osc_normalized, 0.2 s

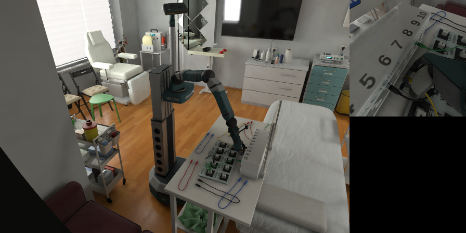R 675 -262 898, 45 43 -78, 4 -89 -46, 2, tips 20 34 107, 19 56 107, 7 45 62. Base. Camera 770 -1611 1915, -37 79 -49, 91 41 -3

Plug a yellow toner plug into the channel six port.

[0.012, -0.003, -0.003, 0.000, 0.000, 0.000, 1.00, 0.000, 0.000, 0.000, 0.000, 0.000, 0.000, 0.000, 0.000, 0.000, 0.000, 0.000, 0.000]
